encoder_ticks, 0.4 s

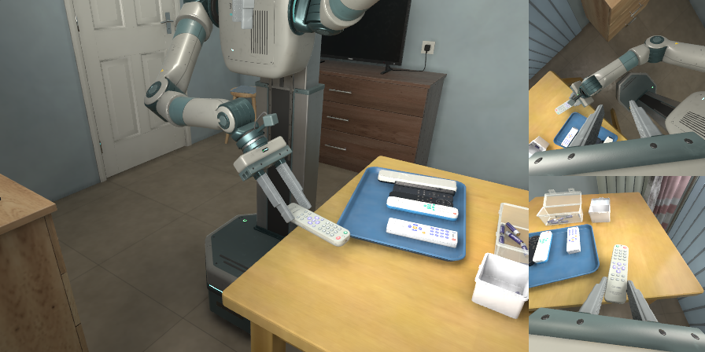R joints 53 -15 -76 73 -127 55 3, 495 412 66, 5 70 -72, 98 -19 -12, 45. L joints 113 47 -73 122 -52 102 49, 408 197 451, -8 -11 -99, -56 -81 14, 60. Torso joints 690. Camera 1159 794 526, -73 -52 -44, -58 81 0
2654,1875,1183,2884,606,2678,2080,45,3335,2584,1213,3437,1455,3213,2611,60,690

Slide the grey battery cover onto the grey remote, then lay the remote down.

2648,1834,1106,2815,537,2601,2086,35,3336,2583,1213,3435,1456,3213,2611,60,689
